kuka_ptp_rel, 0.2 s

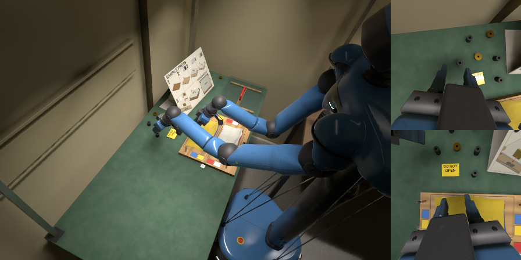R joints -16 16 100 0 -88 0, 602 -69 98, 46 13 -88, 26 -96 0, 42. L joints -13 42 57 1 -69 -2, 761 59 94, 48 -13 -87, -26 -97 0, 42. Torso joints 681. Base. Camera 275 754 1069, 24 -61 -75, -88 -46 9

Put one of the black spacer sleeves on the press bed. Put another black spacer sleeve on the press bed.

L: PTP_REL {A1 0.00, A2 -0.02, A3 0.05, A4 0.00, A5 -0.02, A6 0.00}
SET_base({forward 28.3, left 3.7, turn_left -1.43})
